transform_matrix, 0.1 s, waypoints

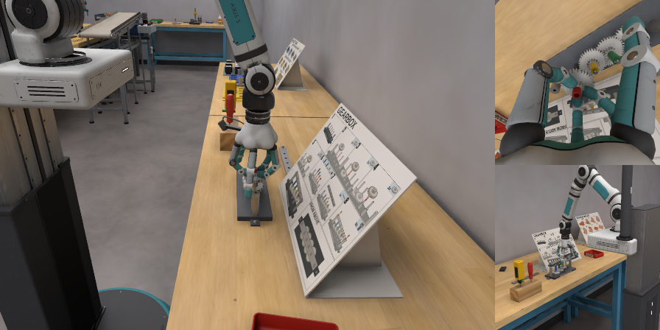R 519 -11 956, 0 1 -100, 99 14 0, 16, tips 0 -16 132, 94 -31 143, 9 13 132, -9 13 133, -96 -31 141. Base. Camera 481 -791 1372, 2 90 -44, 100 -1 3
matrix: -0.138 0.990 -0.002 0.519 0.990 0.138 0.006 -0.011 0.006 -0.001 -1.000 0.956; gripper: 0.016; thumb: 0.000 -0.016 0.132; index: 0.094 -0.031 0.143; middle: 0.009 0.013 0.132; ring: -0.009 0.013 0.133; little: -0.096 -0.031 0.141
base: 0.000 0.000 0.000

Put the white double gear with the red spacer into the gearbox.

matrix: -0.127 0.992 -0.002 0.520 0.992 0.127 0.005 -0.012 0.005 -0.002 -1.000 0.950; gripper: 0.001; thumb: 0.000 -0.013 0.130; middle: 0.008 0.011 0.131; ring: -0.008 0.011 0.131; little: -0.094 -0.030 0.143
base: 0.000 -0.001 0.000
